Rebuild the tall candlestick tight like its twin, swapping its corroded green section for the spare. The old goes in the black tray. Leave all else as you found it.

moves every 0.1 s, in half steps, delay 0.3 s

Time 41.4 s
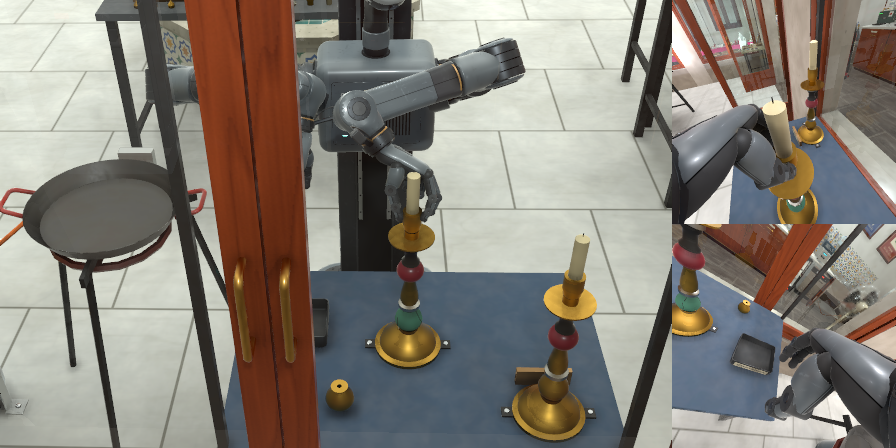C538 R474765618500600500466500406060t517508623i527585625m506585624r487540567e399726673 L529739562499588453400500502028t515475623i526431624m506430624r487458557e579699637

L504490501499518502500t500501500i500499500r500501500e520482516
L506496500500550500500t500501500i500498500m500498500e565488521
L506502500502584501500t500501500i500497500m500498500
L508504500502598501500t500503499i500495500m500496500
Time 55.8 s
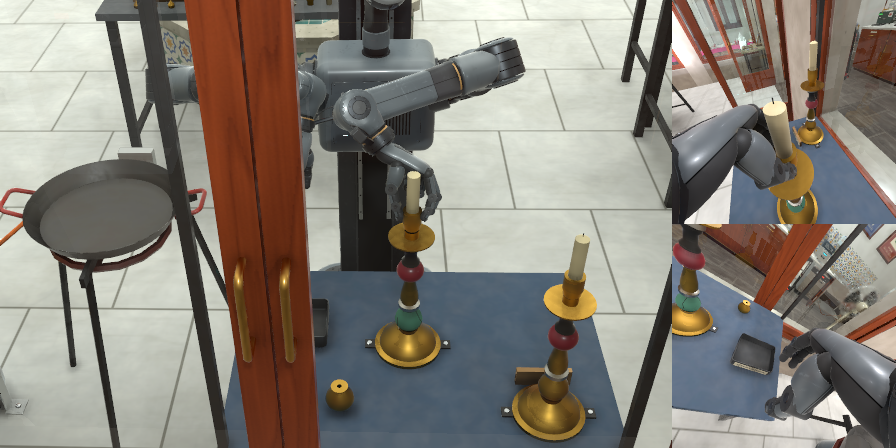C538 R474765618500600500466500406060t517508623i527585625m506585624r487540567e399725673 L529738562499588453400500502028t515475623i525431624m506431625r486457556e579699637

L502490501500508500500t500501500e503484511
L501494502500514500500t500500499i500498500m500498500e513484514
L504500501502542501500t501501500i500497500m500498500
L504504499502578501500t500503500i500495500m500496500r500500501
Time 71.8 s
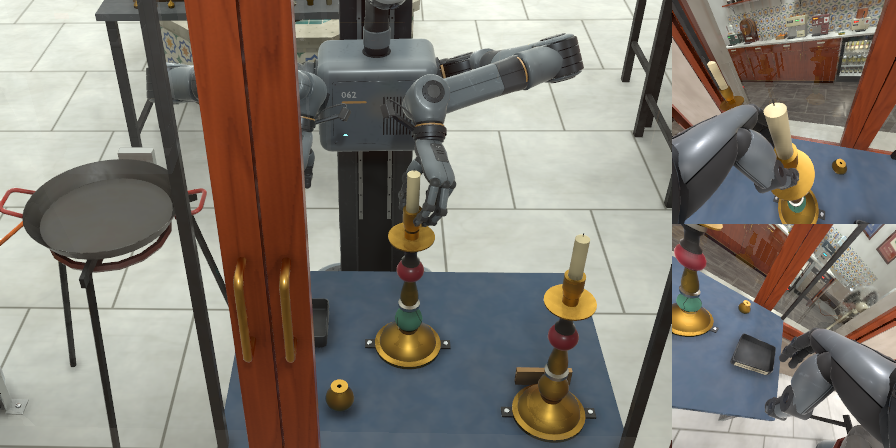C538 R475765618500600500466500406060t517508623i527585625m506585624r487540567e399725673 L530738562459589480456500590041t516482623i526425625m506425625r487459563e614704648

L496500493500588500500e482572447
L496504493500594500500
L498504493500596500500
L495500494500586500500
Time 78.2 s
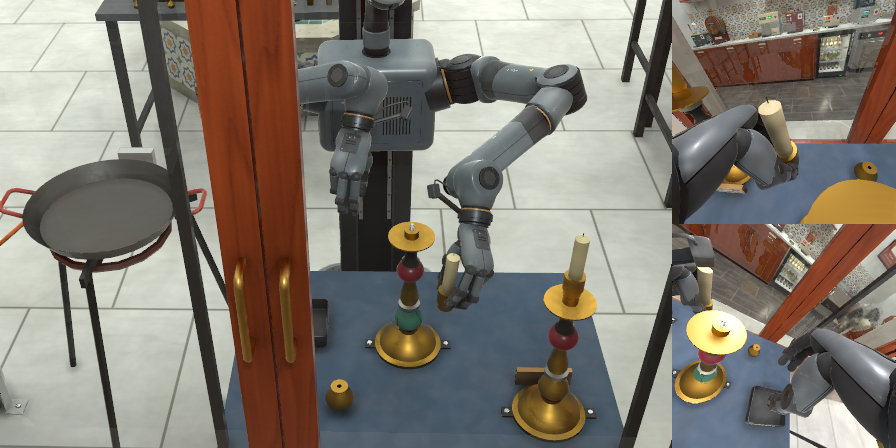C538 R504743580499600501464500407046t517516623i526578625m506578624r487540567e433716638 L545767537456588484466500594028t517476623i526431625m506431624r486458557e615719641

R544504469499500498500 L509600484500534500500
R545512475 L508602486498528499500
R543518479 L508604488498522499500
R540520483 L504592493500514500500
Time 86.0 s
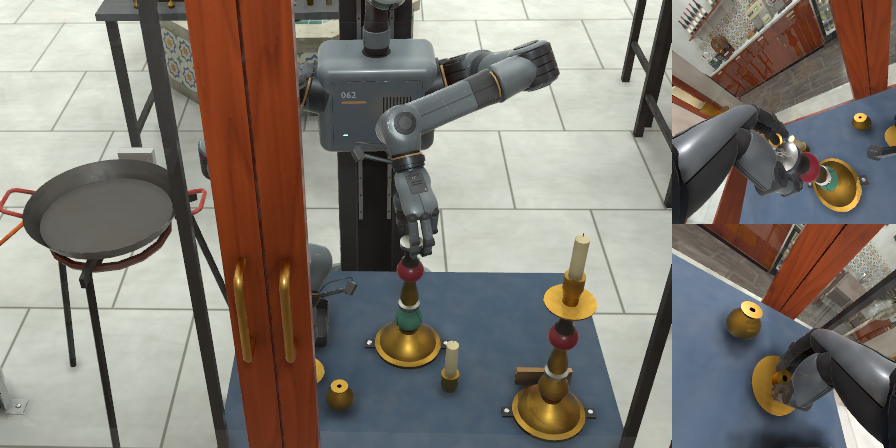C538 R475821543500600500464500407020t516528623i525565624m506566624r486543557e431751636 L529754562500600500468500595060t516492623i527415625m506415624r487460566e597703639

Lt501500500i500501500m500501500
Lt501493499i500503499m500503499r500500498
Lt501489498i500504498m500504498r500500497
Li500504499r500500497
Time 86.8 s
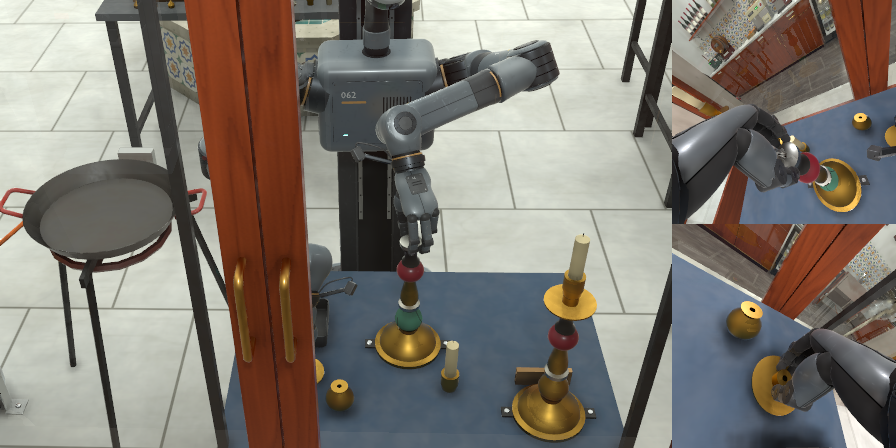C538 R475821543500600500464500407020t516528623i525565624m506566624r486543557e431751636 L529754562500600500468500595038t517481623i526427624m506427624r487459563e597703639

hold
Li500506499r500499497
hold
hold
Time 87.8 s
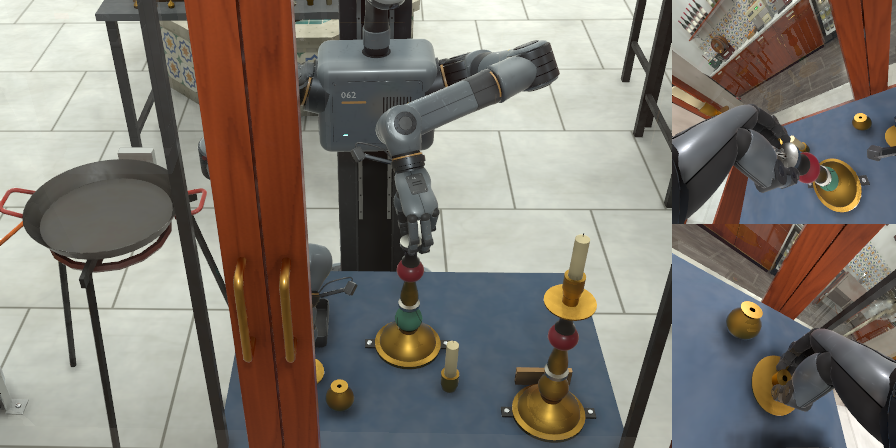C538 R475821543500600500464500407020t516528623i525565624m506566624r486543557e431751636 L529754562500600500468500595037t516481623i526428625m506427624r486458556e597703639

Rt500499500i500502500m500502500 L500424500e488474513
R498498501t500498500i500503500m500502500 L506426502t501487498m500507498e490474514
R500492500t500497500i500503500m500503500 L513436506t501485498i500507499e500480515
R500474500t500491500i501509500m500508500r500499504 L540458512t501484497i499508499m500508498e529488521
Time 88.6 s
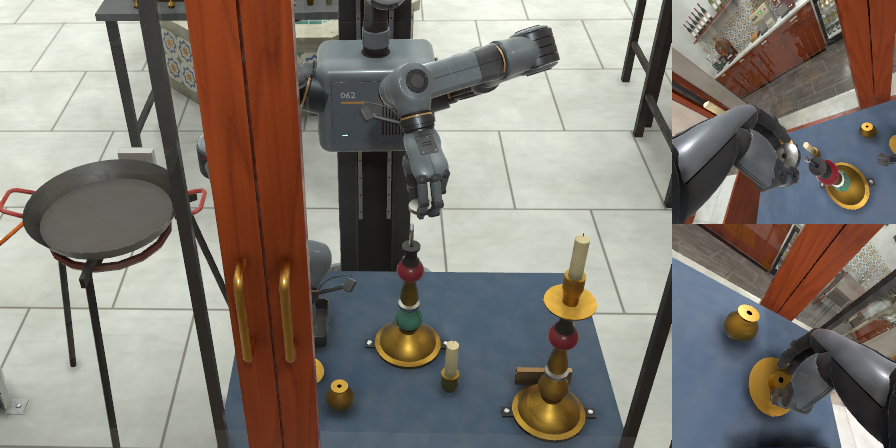C538 R474818543500600500463500407036t516521623i526573624m506574624r487542559e430750636 L535733563500600500468500595037t516481623i526428625m506427625r486458556e598697644

R544416534494500484500 L548584514500514500500t501489498m500506498
R548418535495500482500 L529600508501516498500t501487498i500507499m500507498e545532517
R550416535493500481500 L521604506501518498500t501489498i500506499m500506498e534530512
R551416538493498481500 L517604505502518501500e531534509
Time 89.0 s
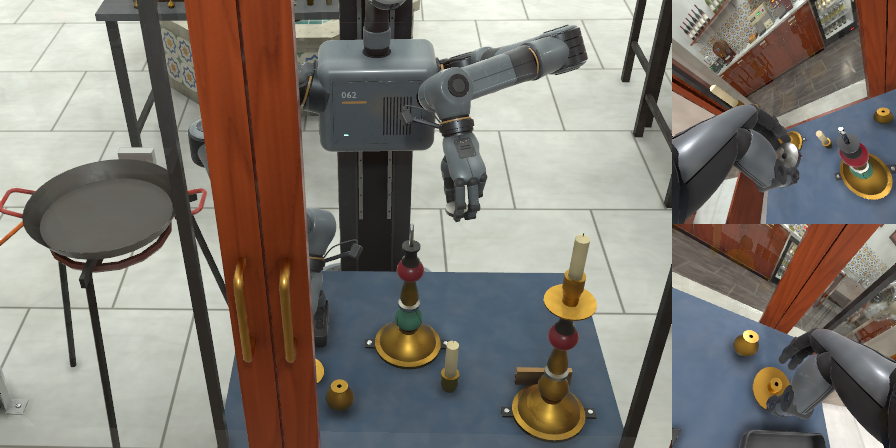C538 R482801548508600496463499407053t517512623i527582624m506582624r487541565e426744638 L552741568500600500473500596037t516481624i526428625m506427625r486457556e614701652

R551416538493498481500 L517604505502516501500e527536506
R551414538493500479500 L519604506500516500500e526536505
R550418535495500482500 L517604505500518500500e522536502
R550416535493500481500 L517604505500518500500e522538502
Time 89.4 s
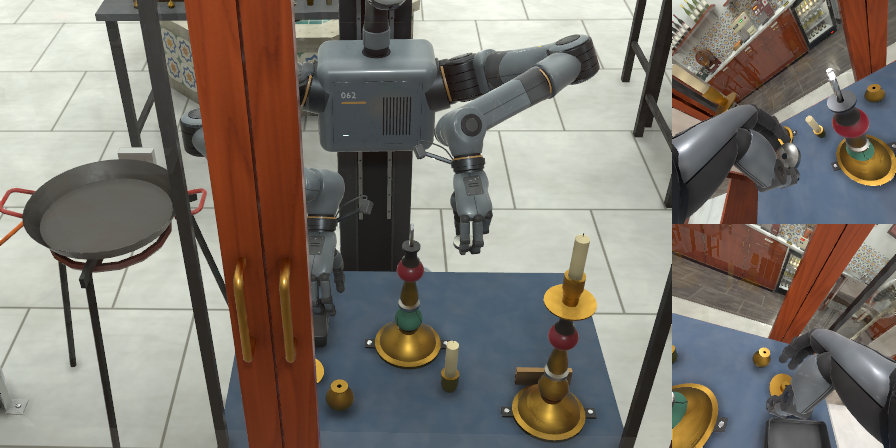C538 R493783556522597491464499407054t517512623i527582624m506582624r487541566e422738641 L557764569500600500486500599037t516481624i526428625m506428625r486457556e623708654

R550420535493500481500 L517602505499518502500t501488498e518538501
R554436528494500484500 L517602505499516502500t501486497m500507498e515538498
R560454517496498486500 L517604505500514500500t501484497i500507498e509540492
R560482501 L513604504500512500500i500508498m500508498e505542489
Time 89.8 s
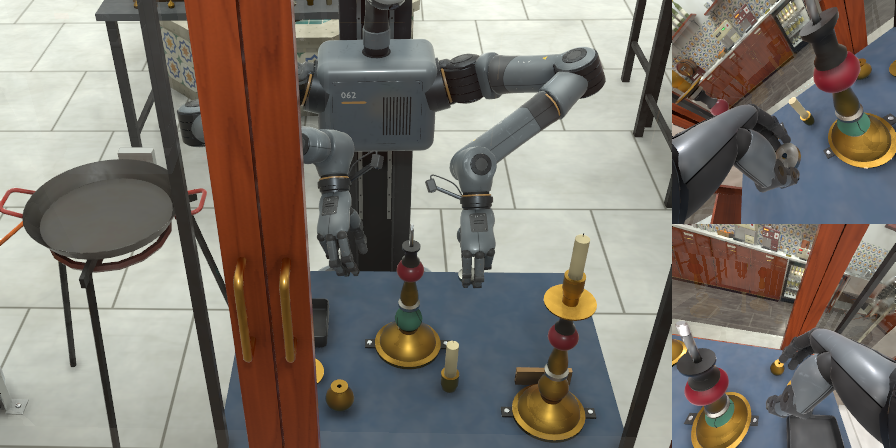C538 R505764564536592485463499407054t517512623i527582624m506582624r487541566e421733642 L561786570501600500499500600037t516481623i526428625m506428625r486457556e627716655

R557506490499500496500 L510604503500508500500e501546484
R555522483 L504586499e497542482
R551526482 L502568499498502501500e498536487
R542526483 L500546500t501487498i500506499m500507498
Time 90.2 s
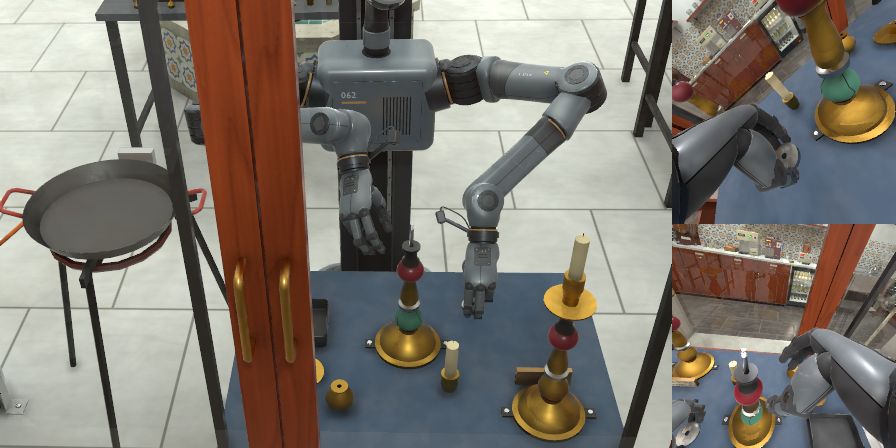C538 R518757566543589484464500407054t517512623i527582624m506582624r487541566e426731639 L564809571500600501510499600037t516481623i526428625m506428625r486457556e629725653

R533518487 L499530502500500500500t501489498i500505499m500506498
R519510493
L499504502
Lt501487498i500506499
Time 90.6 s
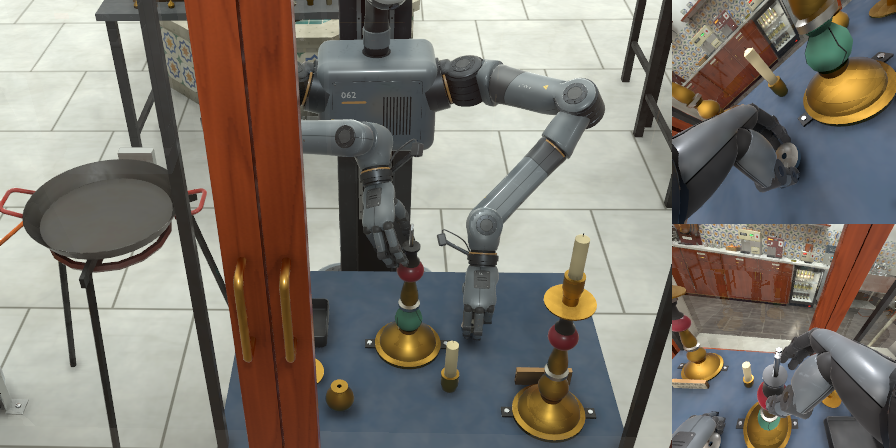C538 R528762562543589483464500407054t517512623i527582624m506582624r487541566e435732633 L564823571500600500511500599037t516481623i526428625m506427625r486457556e629732650

Lt502485498i500507499m500507498
Lt502484497m500508498
R500502500
Li500508499
hold
Rt500504500i500497500m500497500 Lt501488498i500506499m500506498
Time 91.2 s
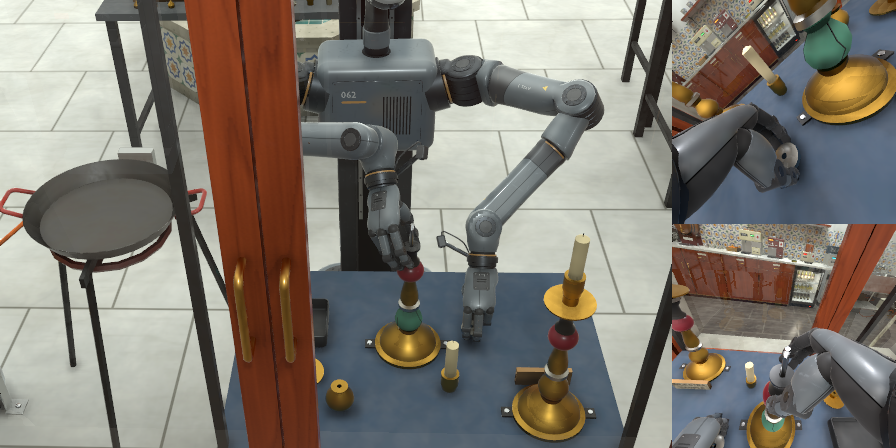C538 R529762562544588483464500407054t517512623i527582624m506582624r487541566e437733632 L564823571500600500511500599037t516481623i526428625m506428624r486457556e628733649

Rt500509500i499491500m500492500 Lt500496500i500502500m500502500
R502500501t500512500i499488500m500488500 L500502500t500501500i500499500m500499500
Rt500511500i499489500m500488500 L500500500t500501500i500498500m500499500
R502500501t500510500i499489500m500488500 L500498500500500500500t500501500i500498500m500498500
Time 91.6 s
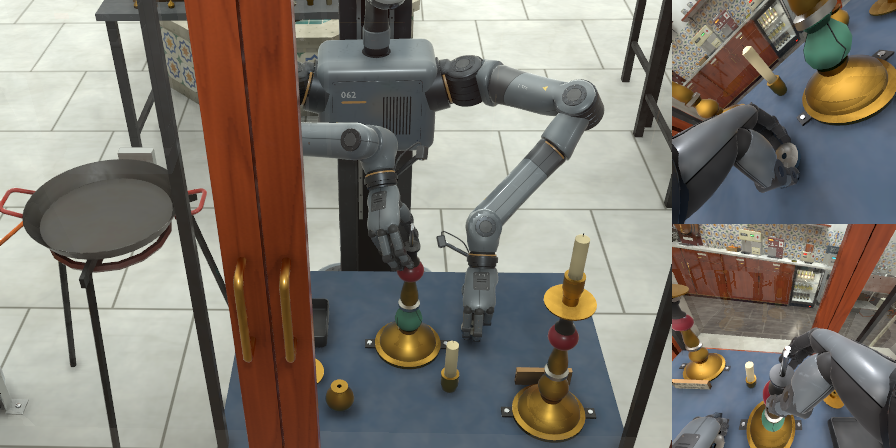C538 R529763562544588483464500407050t517514623i527580624m506580624r487541566e437733632 L564823571500600500511500599037t516481623i526428625m506427624r486457556e628733650

Rt500509500i499489500m500488500 L500496500t500502500i500497500m500497500
Rt500504500i499493500m500495500 L500494500t500505500i501493500m500494500r500501502
Rt500496500i500498500m500500499 L500486500t501510500i501489500m500489500r500501505
Rt500506498i500498499m500497498 L500478500t501513500i501486500m500486500r500501505
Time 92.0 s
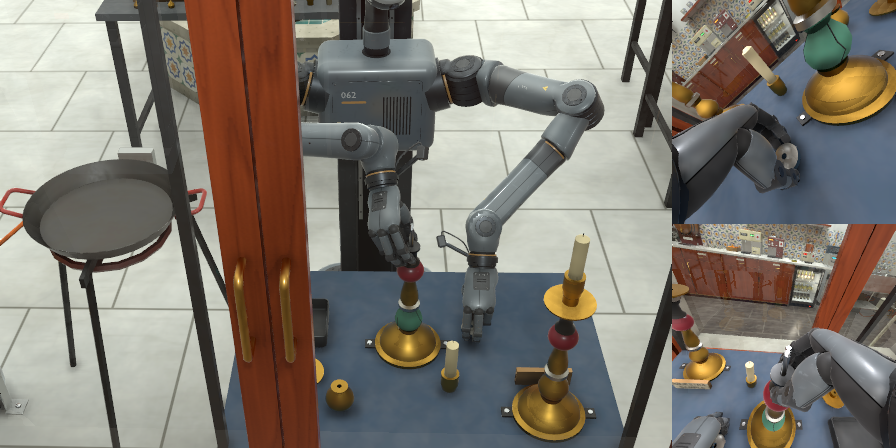C538 R530763562544588483464500407025t517526624i525567625m506567625r487541566e438733632 L564823571500600500511500599041t516483623i526426625m506426625r486457556e628733650

Rt501513497i500496499m500494498r500500497 L500474500r500501505
Rt502518495i500494498m500492497 L500472500500498500500t500505500r500501505
Rt502516496r500500497 L498468501499496502500r500501504
R500500500t501516496i499493498m500491497r500500497 L494464498499496504500r500501503
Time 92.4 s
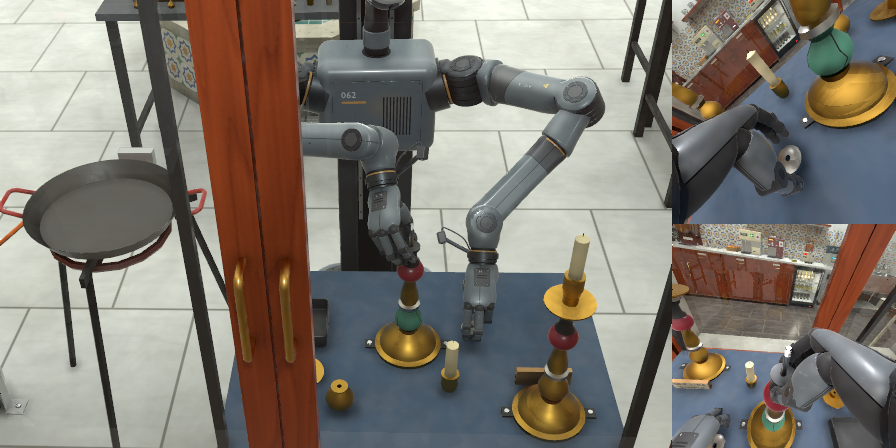C538 R530763562544588483464500407019t517526624i525562625m506563624r487541566e438733632 L564820571500600500511500599066t517495624i527412625m506412625r487458561e629732650

L492460498501494504500
Rr500500497 L490458499501494504500e500480506
L490458499500492506500e498478506
R500496500t502516496r500501497 L488456497498490508500e498480506
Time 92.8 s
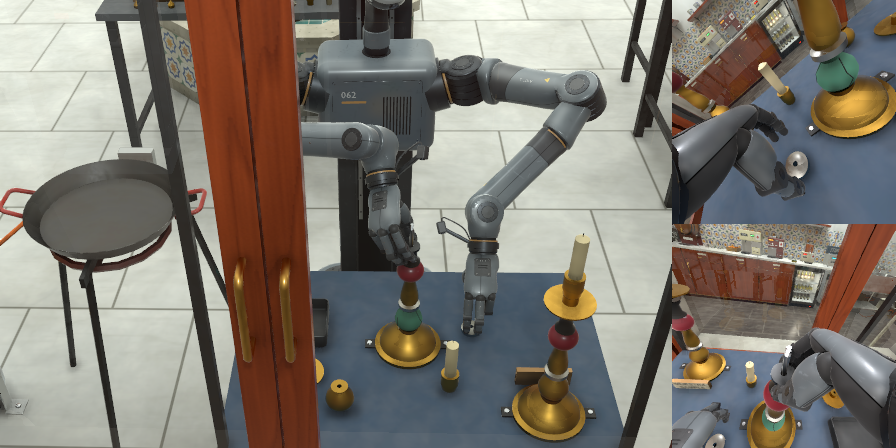C538 R530763562543588483464500407018t517528623i525562624m506562624r487541562e438733632 L564813571498600499508501600072t517498624i528410625m506409625r487460566e630729652

R500482500 L487454496498490508500
R499460502 L486454498500490506500
R499432502r500501498 L486452498500490506500
R499414502 L485454500500490508500
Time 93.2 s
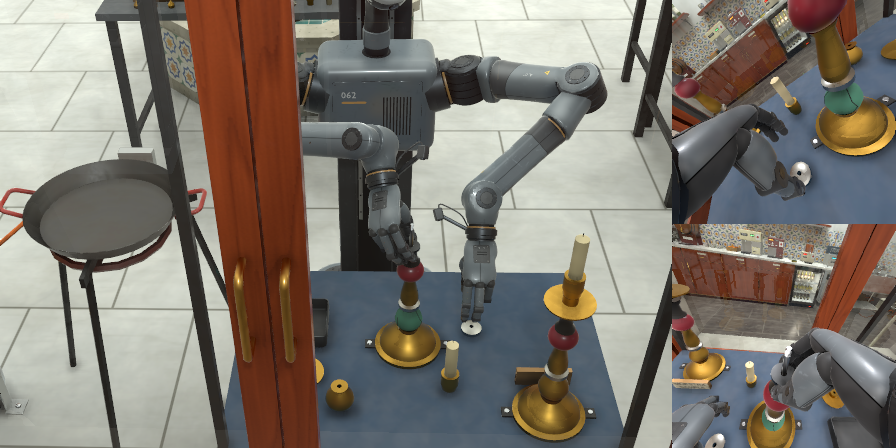C538 R530762562543589483464500407018t517528623i525562625m506562625r487541558e438733632 L561803571493600498502502600072t517498624i528410625m506409625r487460567e630725653

R499406502 L485454500500488508500
R499410502 L486454498500488508500
R496424501 L486452498498490508500
R487436496 L486452498498490508500
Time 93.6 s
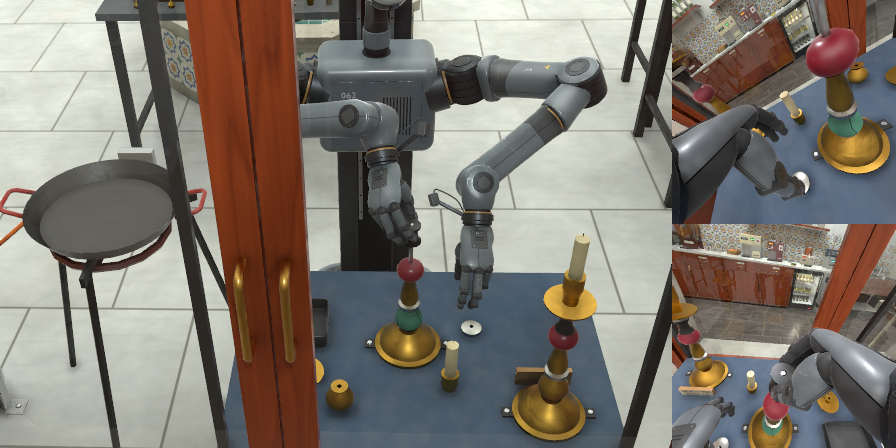C538 R530747562543588483464500407017t517528624i525562625m506562625r486543556e439727633 L558793570487599498493501600072t517498624i528410625m506409625r487460567e629722654

R458460488 L486454498500488508500
R431480480 L484456497500488508500e492480500
R415510475501496498500e447524516 L482454497500490508500
R414534475500494500500e443540517 L482454497500490506500
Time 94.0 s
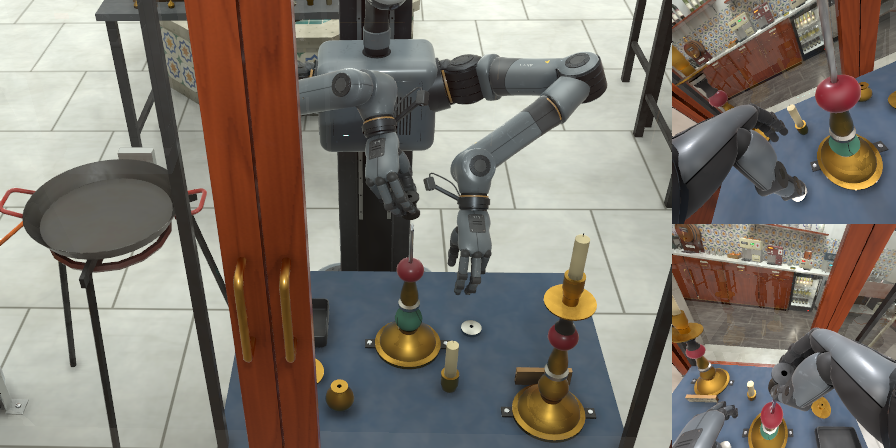C538 R528732561543589483464500407017t517528624i525562625m506562625r486543556e442720633 L555783570482598495485502599072t517498624i528410625m506409625r487460567e629719655

R435564479500490500500e447546518 L483460495500490506500
R460586486500486500500e453548518 L483464495498490506500
R476600491500484500500e460556515 L481468494498492508500
R485602494500482500500e469552514 L478470496498492506500
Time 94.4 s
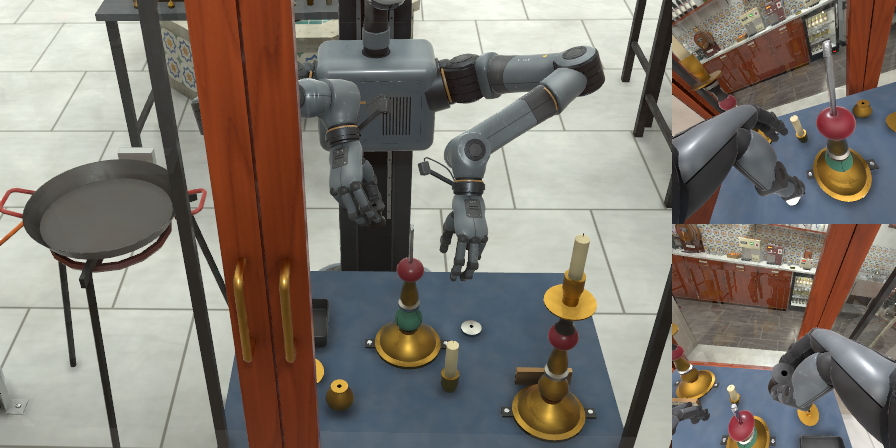C538 R510735556544588484466500406017t517528624i525562625m506561625r486543556e431724637 L551773569477597494477501597072t517498624i528410625m506409625r487460567e627715655

R487604494500482500500e473552515 L476480495501494504500
R487604496500482500500 L474488495501496504500
R485602494500482500500 L475498493499496502500
R485602494500484500500 L476504491
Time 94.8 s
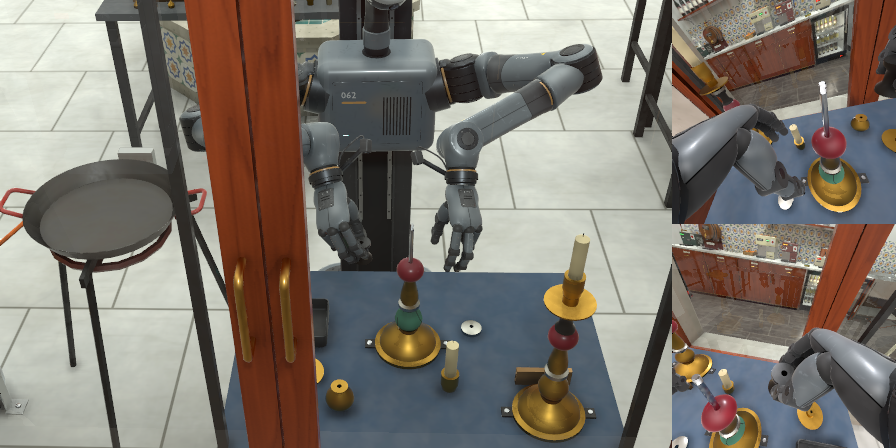C538 R505757555546588490479500402017t517528624i525562625m506561625r486543556e423735640 L546766568473596491470501596072t517498624i528410625m506409625r487460567e625713654

R487602494500484500500 L474506490499498502500
R487604496500482500500 L475508493
R487600494498484499500 L477512493
R491602495498486499500 L477512493
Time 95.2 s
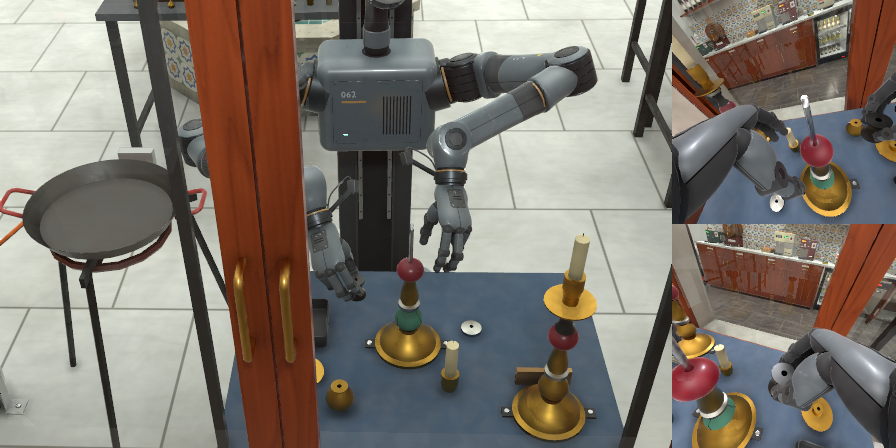C538 R502779554547588496492500400017t517528624i525562625m506561625r486543556e419746643 L541766566471595490468500595072t517498624i528410625m506409625r487460567e621712650

R490602497500490500500 L478512491
R492600498500492500500 L477512493
R496584499 L481510494
R500568500 L485508496
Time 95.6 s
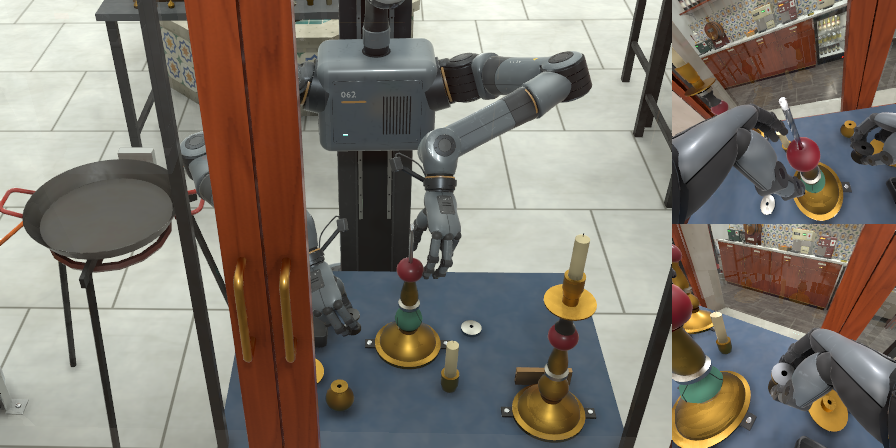C538 R500802553547588502504500400017t517528624i525562625m506561625r486543556e419757645 L535768564471595490468500595072t517498624i528410625m506409625r487460567e618713646

R500544500 L485508496
R500528500 L487508496
R498512499 L490506497
hold
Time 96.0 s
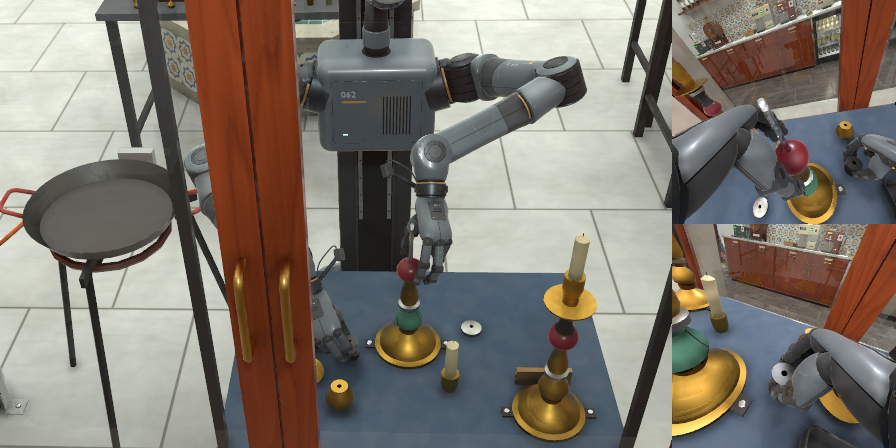C538 R499819553547588503506500400017t517528624i525562625m506561625r486543556e421766646 L531771563471595490468500595072t517498624i528410625m506409625r487460567e614714642

hold
hold
hold
Rt501512497i500495498m500494497 Lt500497500i500502500m500503500
R499502502t500504499i500498499m500498499 Lt500492500i499508500m500508500
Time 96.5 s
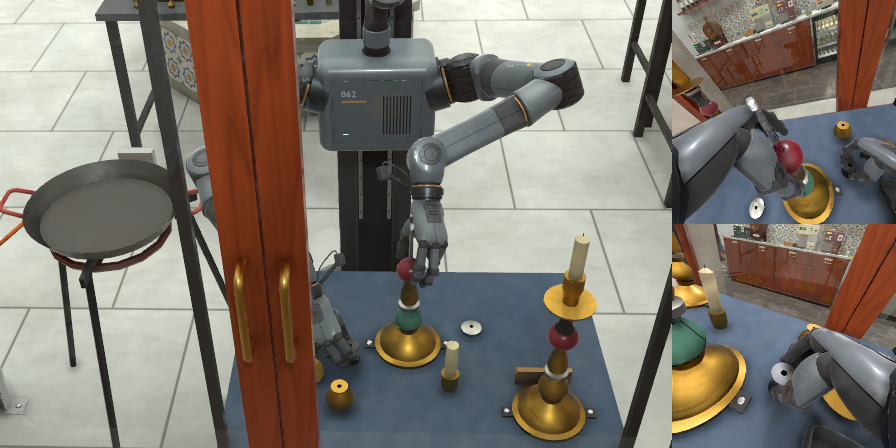C538 R499821553547588502506499400017t517528624i525562625m506561624r486543556e422767646 L530772562471595490468500595072t517498624i528410625m506409625r487460567e612715641

R500500500t500499500i500501500m500501500 Lt500488500i499511500m500512500
R500498500t500499500i500501500m500501500 Lt500488500i499511500m500512500
R500496500t500498500i500502500m500502500 Lt500490500i500505500m500505500
R500494500t500498500i500502500m500503500 L502498501t500502500m500500499
R500494500t500495500i501507500m500507500r500499502 Lt500497500i500502500m500503499r500500499
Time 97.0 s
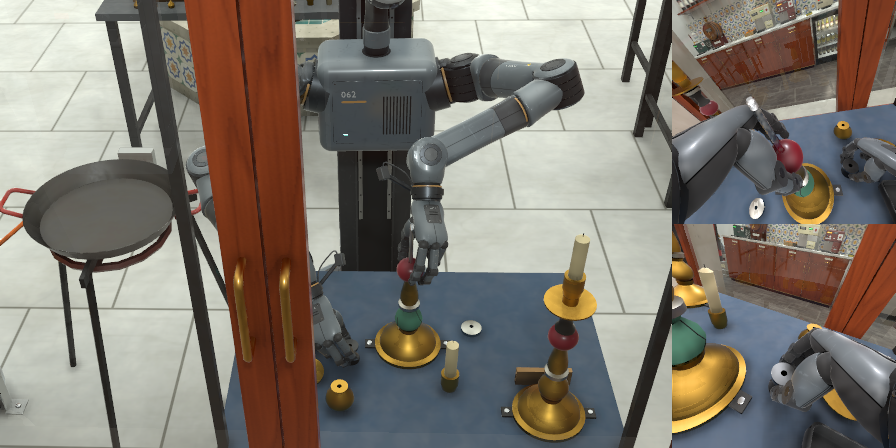C538 R499821553547588503506500400020t517526624i525563624m506562624r486543556e422767646 L530772562471595490468500595053t517489624i527419625m506419625r487460567e613715641

R500492500t500490500i501514500m500512500r500499505 Lt501490499i500505499m500506499r500500497
R499486502t500486500i502516500m500516500r500498506 Lt501484498i499508499m500508499
R498480501t500490500r500498506 Lr500500497
R498476501t500495500r500499505 Lt501484497i499509499m500509498r500500497
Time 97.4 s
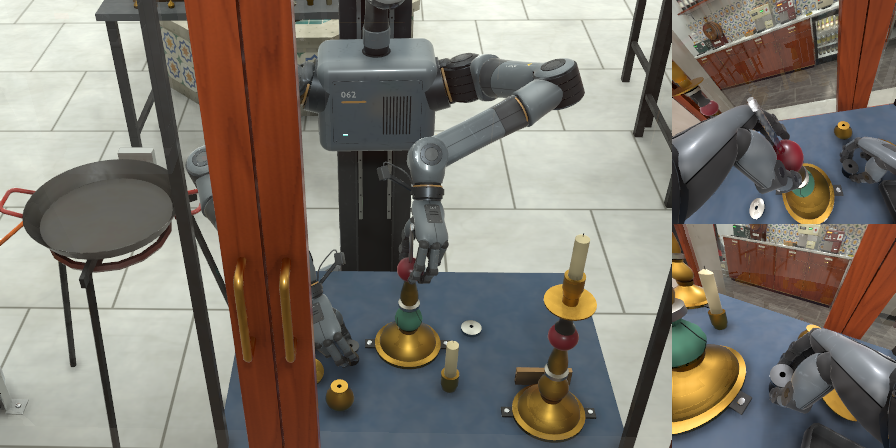C538 R499820553547588503506500400029t517522624i525568625m506568624r487542557e422767646 L530772562471595490468500595049t517487624i526421625m506421624r487460566e613715641

R498474501r500500504 L500496500r500500497
R501470502 L500480500t501484498r500500497
R503468505501504502500 L500456500r500500497
R504464507501506502500 L499428502e496466515
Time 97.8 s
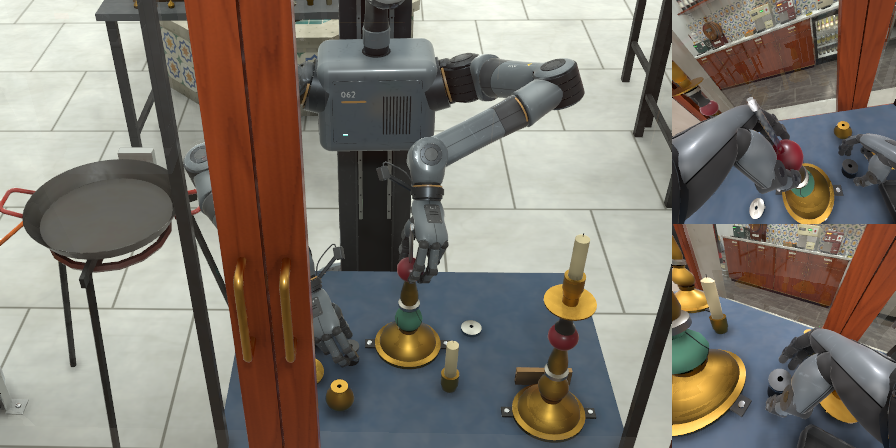C538 R499817553547588503506500400054t517511624i527582625m506582624r487540564e421765646 L530772562471595490468500595047t517485624i526422625m506422624r487460562e613715641

R504464509499506502500 L499406502r500499498
R507462512499506502500 L499392502
R511462514501510504500 L499390502
R516464517503512505500 L501404502r500499499
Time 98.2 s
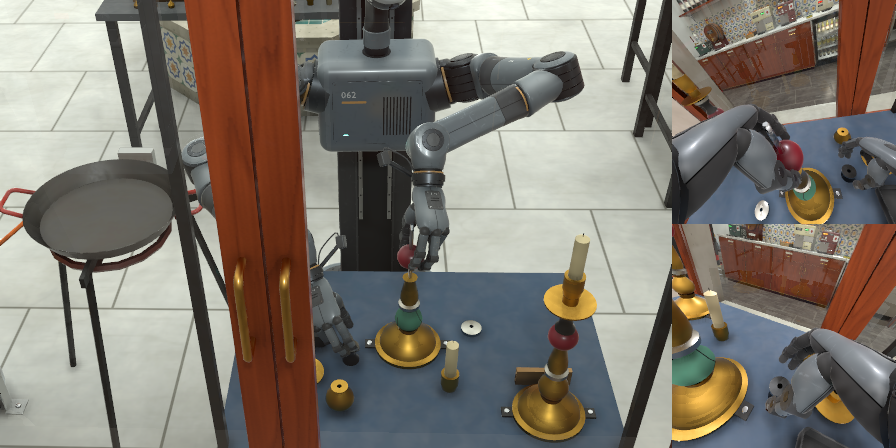C538 R499810554546589502504500400055t517511624i527582624m506582624r487540566e419761646 L530763562471595490468500595047t517486624i526423625m506423624r487460559e612711643

R517464520502514507500 L504414501e488472511
R517464520500516506500 L515430500e494476513
R519462520500516506500 L529444500
R521464523502514507500 L561468499
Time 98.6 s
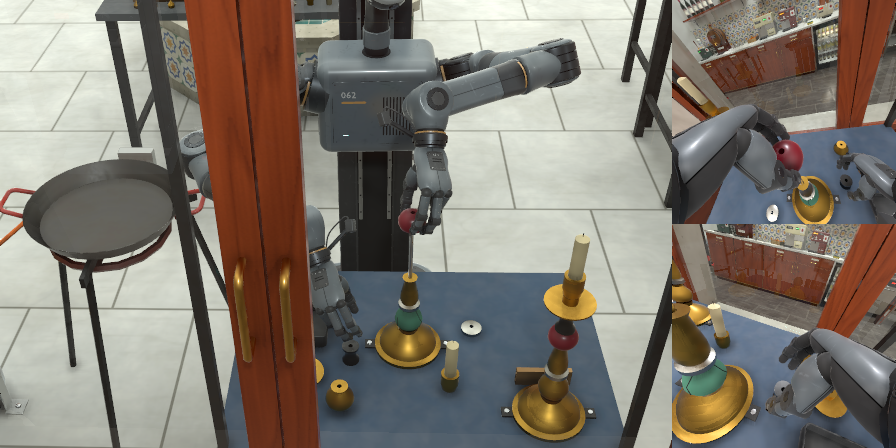C538 R502801557543590499495501400055t517511624i527582624m506582624r487540566e418756645 L530739562471595490468500595047t517486624i526423625m506423624r487458557e610705645

R521466521502514507500 L590490497
R521466521500514506500 L601518498
R521466521500514506500 L594542498e557522541
R522470517502514507500 L577566500
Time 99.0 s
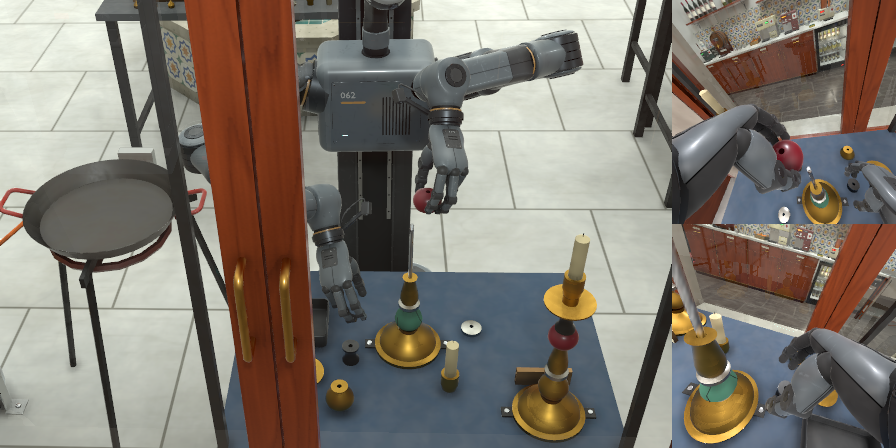C538 R505793561539592494484501401055t517511624i527582624m506582624r487540566e419750643 L539729562471595490468500595047t517486624i526423625m506423624r487458557e613702649

R523476513503512505500 L558584500
R526478512501512504500 L548598499
R526480512501512504500 L544600498
R527488508501510504500 L542600500
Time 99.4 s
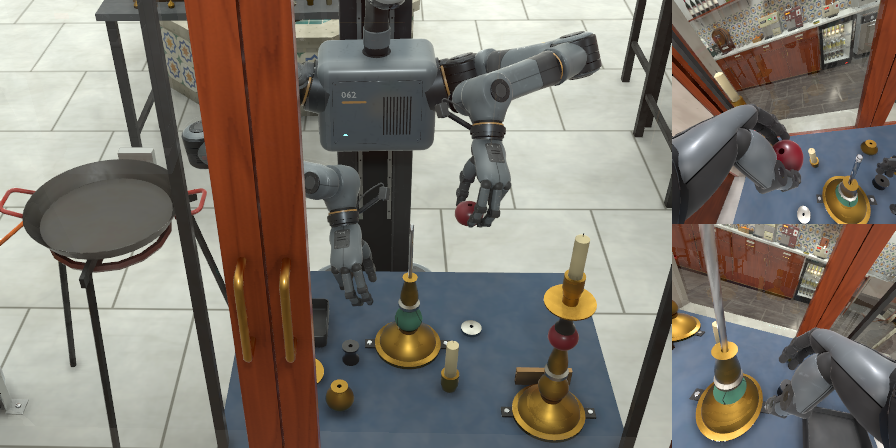C538 R510787565534594491473500404055t517511624i527582624m506582624r487540566e422746640 L558740562471595490468500595047t517486624i526423625m506423624r487458557e625707657

R527496501501506502500 L542600500e521526514
R526502497501504502500 L540598499e517524513
R524506495 L540598499e516526511
R524508495 L542600500
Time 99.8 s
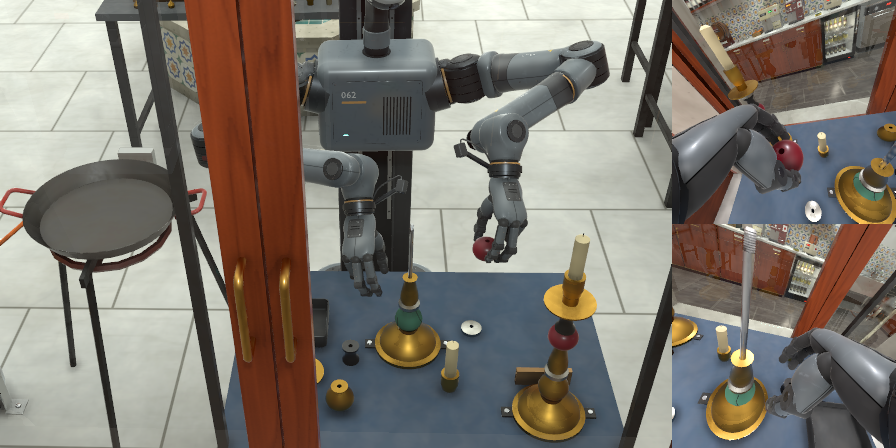C538 R515784567530595489466500406055t517511624i527582624m506582624r487540566e428743636 L568762561471595490468500595047t517486624i526423625m506423624r487458557e631715661

R526508495500502500500 L542598500
R525510493 L540598499
R521512492 L537600500
R521514492 L529602500
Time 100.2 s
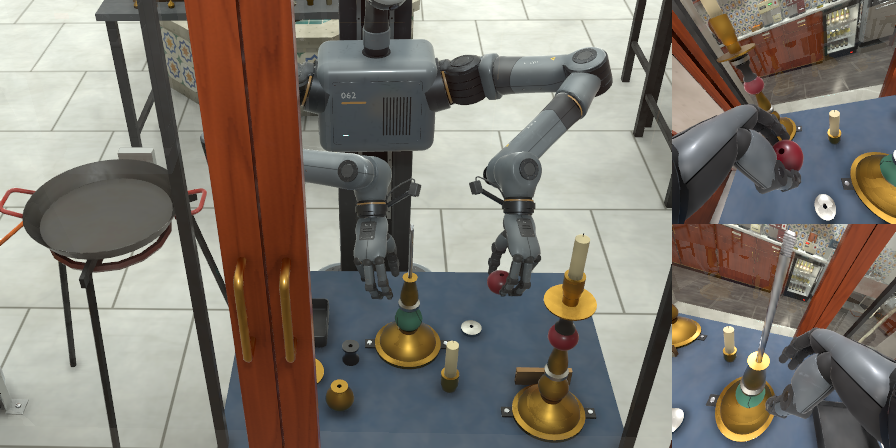C538 R521785565529595489464500407055t517511624i527582624m506582624r487540566e434743633 L576784561471595490468500595047t517486624i526423625m506423624r487458557e635720663

R521512492 L521600500e500536485
R519510493 L512590501e497536482
R514508494 L504570499e496530484
R514508496 L500548500
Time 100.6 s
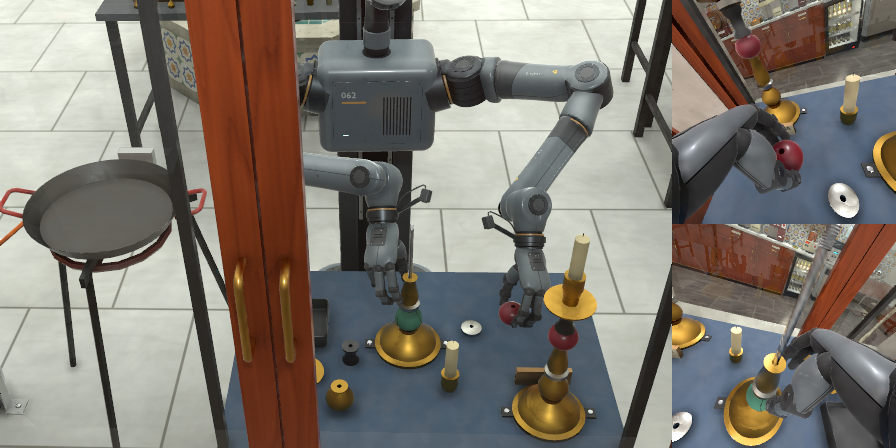C538 R525787564529595489463500407055t517511624i527582624m506582624r487540566e439744631 L583803561471595490468500595047t517486624i526423625m506423624r487458557e636728662

R514506496 L499530502
R509504498 L500512500
hold
L499504502
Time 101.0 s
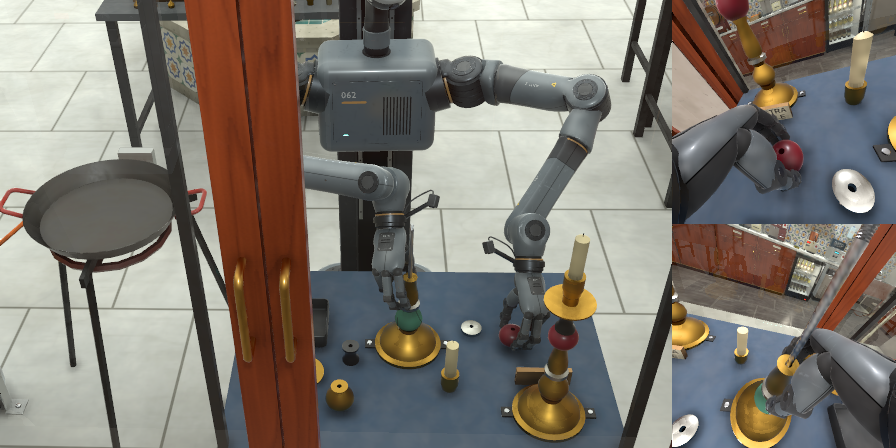C538 R529790562529595489464500407055t517511624i527582624m506582624r487540566e443745630 L585820561471595490468500595047t517486624i526423625m506423624r487458557e636735659

hold
hold
hold
Rt500506500i499494500m500495500 L502502501t500492499i500504499m500504499
Rt500512500i499489500m500489500 L502500501t499500500i500501500m500501500
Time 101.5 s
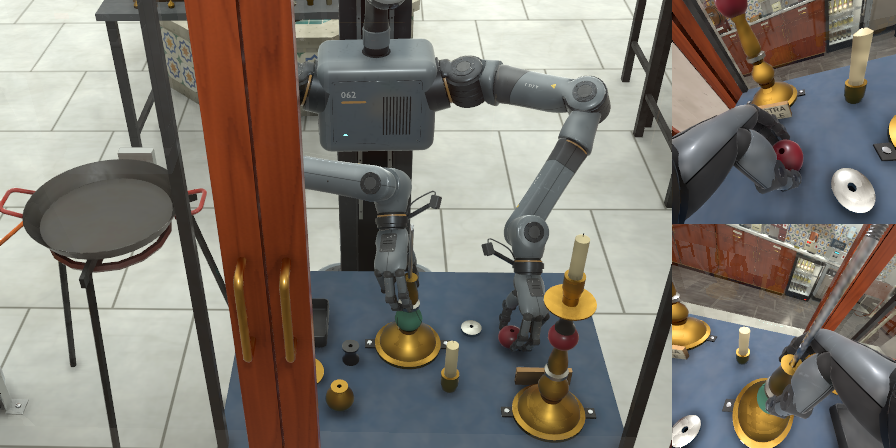C538 R530790562529595489463500407055t517511624i527582624m506582624r487540566e444745630 L585820561471595490468500595047t517486624i526423625m506423624r487458557e635736658

Rt500512500i499488500m500488500 L502498501t500501500i500499500m500499500
Rt500511500i499490500m500489500 L500496500t500501500i500498500m500498500
Rt500500499i500501500m500501500 Lt500501500i500498500m500498500
Rt501505498i500501499m500501499r500500498 Lt500502500i500497500m500497500
Rt501511497i500498499m500498498r500500497 Lt500507500i501492500m500492500r500501504
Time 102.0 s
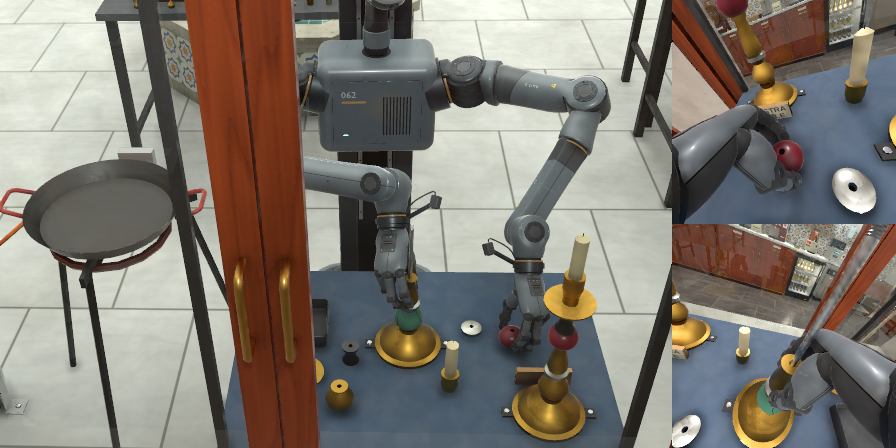C538 R530790562529595489463500407033t517521624i526570625m506571624r487540566e444745630 L585820561471595490468500595050t517488624i526422625m506422624r487458557e635736659

Rt501513497i500495499m500496498r500500497 Li501492500m500492500r500502506
Rt501514497i499493499m500494499r500500497 Lt500504500r500502506
Rt501514497m500493499r500500497 Lr500501505
Rr500500497 Lr500500504
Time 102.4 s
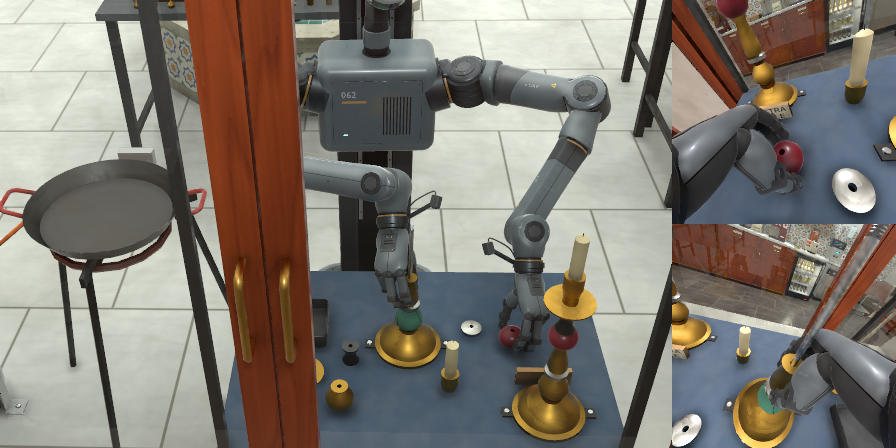C538 R530790562529595489464500407031t517523623i526569624m506571623r487540564e444745630 L585820561471595490468500595061t516492624i527415625m506415624r487459559e635736659

R498496499r500500497 L500498500
R498480499t501515497 L502488501
R500458500r500501498 L501478502
R498428499 L501470502
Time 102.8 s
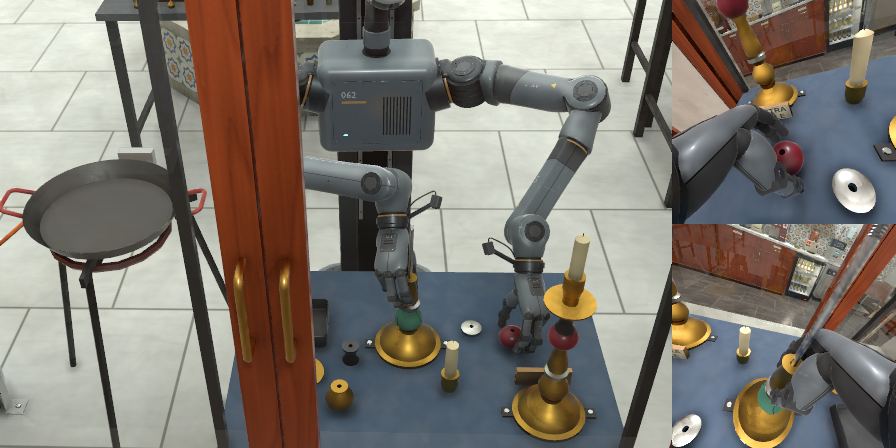C538 R530790562529595489464500407029t517523623i525568624m506569624r487540560e444745630 L585820561471595490468500595066t516495624i527412625m506412624r487460566e636736659

R498406499 L499468502
R498394499r500501498e506460500 L495466503
R498390501e508462500 L488462505
R498390501e512454501 L482460505
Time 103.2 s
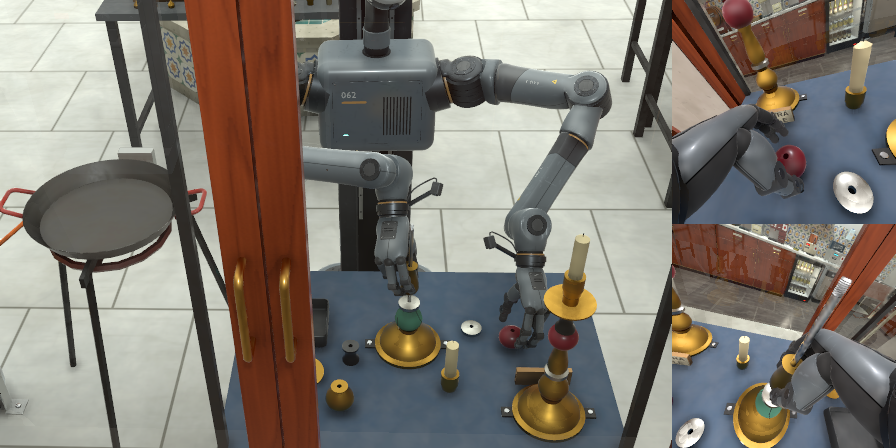C538 R530779562529595489463500407029t517523623i525568624m506569624r487541558e444742629 L585815561471595490468500595066t516495624i527412625m506412624r487460566e636734660

R498388501 L478460504
R498392501 L469466508
R499398502 L458466509e492484491
R497414503 L452470509e491484489
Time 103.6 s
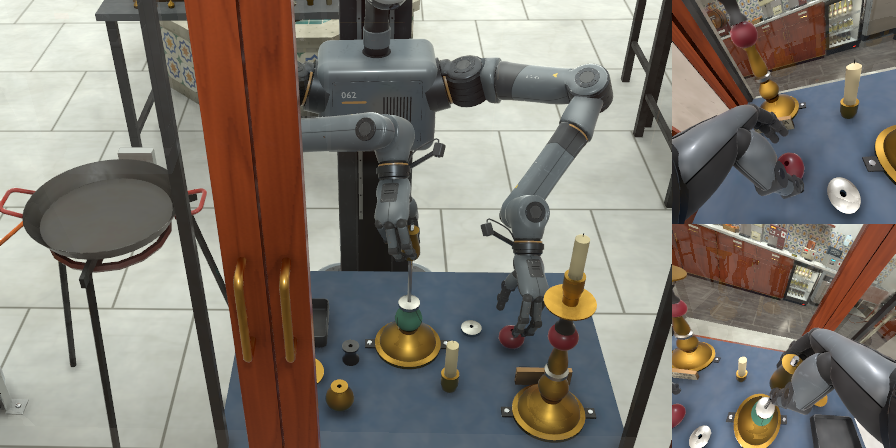C538 R530757562529595489463500407029t517523623i525568624m506569624r487542556e446733629 L583807562471595490468500595066t516495624i527412625m506412624r487460566e636730662

R492430512t501512497i500496499m500494498r500501500 L450470508
R482454534 L452470509
R469472558500498500500t501514497i500495499m500493498 L454470509
R459498576500496500500 L451470511
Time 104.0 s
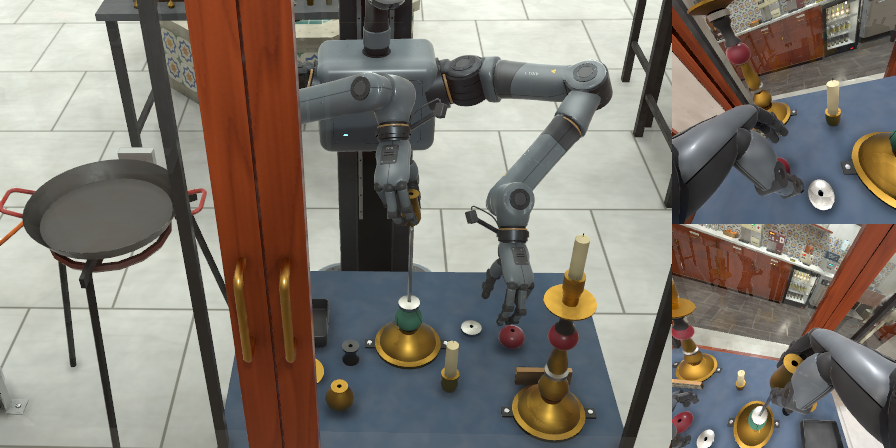C538 R530738562529595489463500407028t517524623i525568624m506570624r487542556e450722630 L575801563471595490468500595066t516495624i527412625m506412624r487460566e635727660

R453524582500494500500 L449470510
R461556570500492500500t501513497e430542519 L450470508
R471582550500486500500e439554518 L452472507
R482600532502484501500e444554519 L455478504
